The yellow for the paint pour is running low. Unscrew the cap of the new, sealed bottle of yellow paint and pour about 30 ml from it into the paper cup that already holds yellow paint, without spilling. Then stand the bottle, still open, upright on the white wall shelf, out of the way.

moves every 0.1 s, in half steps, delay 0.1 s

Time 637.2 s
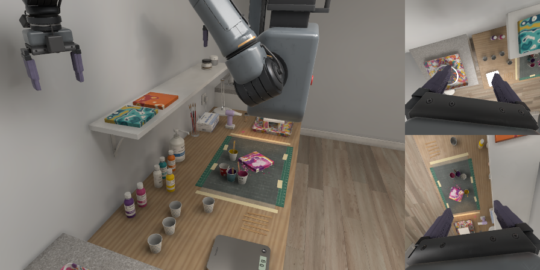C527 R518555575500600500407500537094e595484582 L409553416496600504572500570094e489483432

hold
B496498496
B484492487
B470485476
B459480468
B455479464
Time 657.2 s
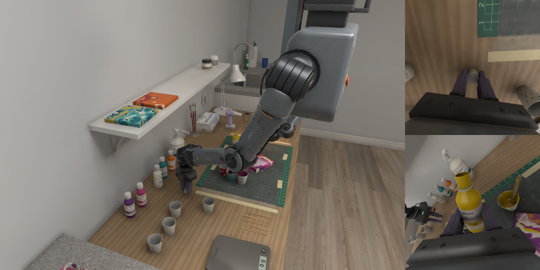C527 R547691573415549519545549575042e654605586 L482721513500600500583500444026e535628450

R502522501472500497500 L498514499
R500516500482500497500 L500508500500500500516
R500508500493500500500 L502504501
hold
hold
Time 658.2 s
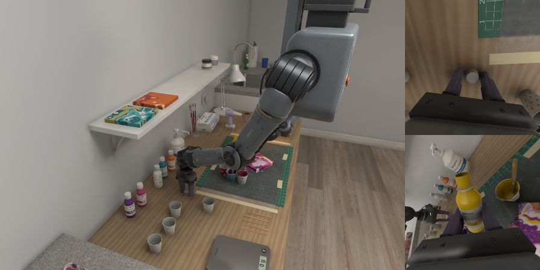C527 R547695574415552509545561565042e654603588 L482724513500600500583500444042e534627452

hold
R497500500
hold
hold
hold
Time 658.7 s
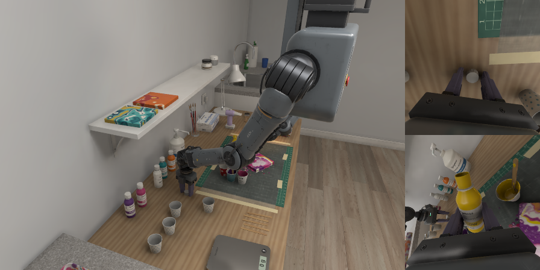C527 R547695574415552509545561565042e653604588 L482724513500600500583500444042e534627451

R501508498488500499500 L500480500
R502516497478500499500 L500456497
R502522497470498498500 L500432493503500502500
R504526495464498496500 L499416487508500506500
R505524494462500495500 L502414477515500513500
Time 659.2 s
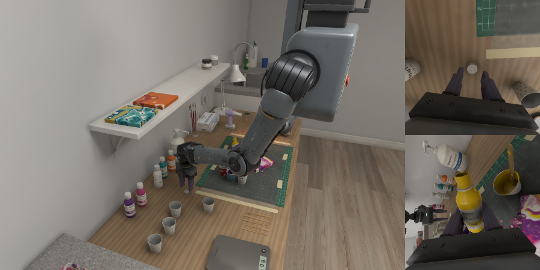C527 R547699573416554499546571553042e653603589 L482712512498600502583502444042e538630447

R503518492461500496500 L503418465521500518500
R503512492461500496500 L506426458525500520500
R502506494461500496500 L504432461526500522500
R501500496462500497500 L502448470520500517500e552506446
R500494497462500497500 L501466478512498511500
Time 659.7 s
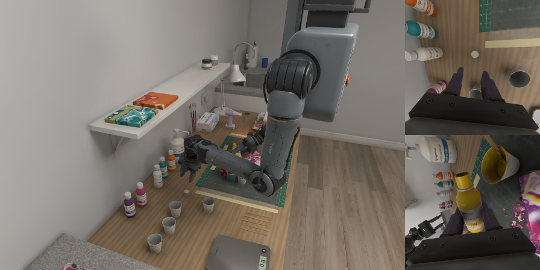C527 R548703571418553479549584523042e650603590 L484691503481596522580528447042e556636428

R497488500465500497500 L499482492
R500488503471500496500 L500496500503500502500
R502490501477500498500
R500492500483500500500
L498500499
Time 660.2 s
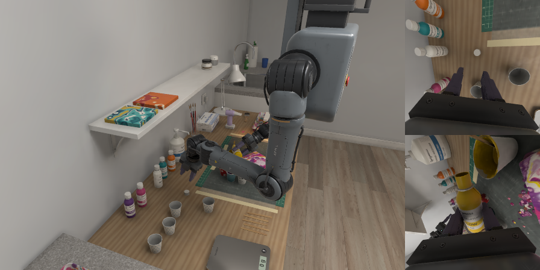C527 R548700571419547464551586499042e649603591 L484688501478594526579533449042e560636423

hold
R500498500500500500500
hold
hold
hold
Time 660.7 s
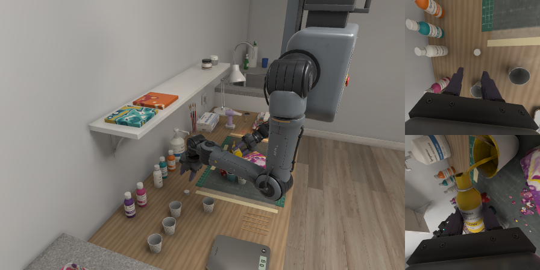C527 R548700571419546463551586497042e648603592 L483688501478594526579533449042e560636423

hold
hold
hold
hold
hold
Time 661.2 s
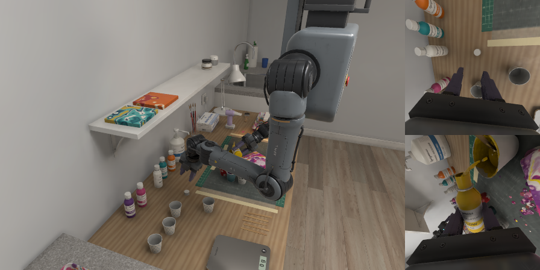C527 R548700571419546463551586497042e648603592 L483688501478594526579533449042e560636423

R500498500496500499500
R499496502494500498500
R499498502496498499500
hold
R501500498500500500500
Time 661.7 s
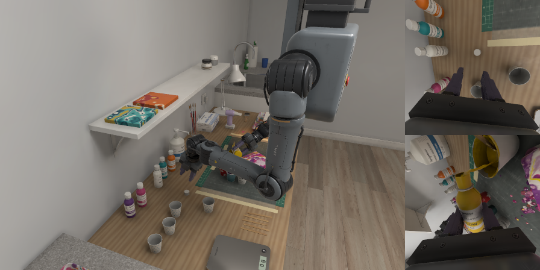C527 R548699571420546461551586495042e648603592 L483688501478594526579533449042e560636423

hold
hold
hold
hold
hold
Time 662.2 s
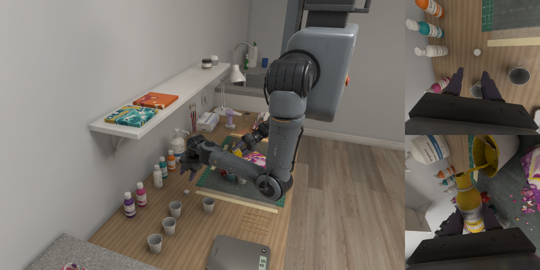C527 R548699571420546462551586495042e648603592 L483688501478594526579533449042e560636423

hold
hold
hold
hold
hold
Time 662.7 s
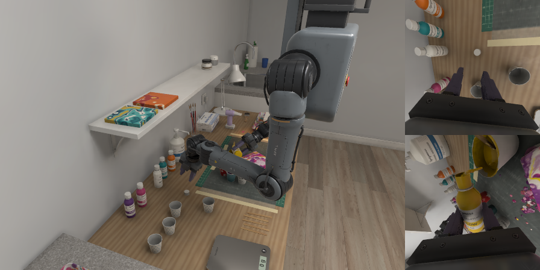C527 R548699571420546462551586495042e648603592 L483688501478594526579533449042e560636423

hold
R500502500502500501500
R500506500513500502500
R500512500526500502500
R500514500530502502500
